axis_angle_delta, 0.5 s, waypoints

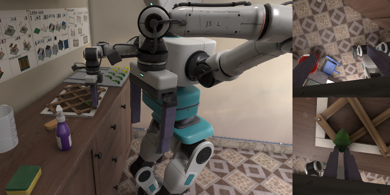R 332 -239 43, 0 0 -100, -52 -85 0, 13. L 364 347 238, 0 0 -100, 0 -100 0, 128. Base. Camera 592 710 529, -47 -78 -42, -87 50 4

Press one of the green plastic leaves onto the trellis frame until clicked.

right position: 0.0 0.1 -1.6; rotation: 0.08 -0.78 -0.61 0.1; gripper: 0.0
left position: 0.1 -0.1 0.0
base: 0.0 0.0 0.0
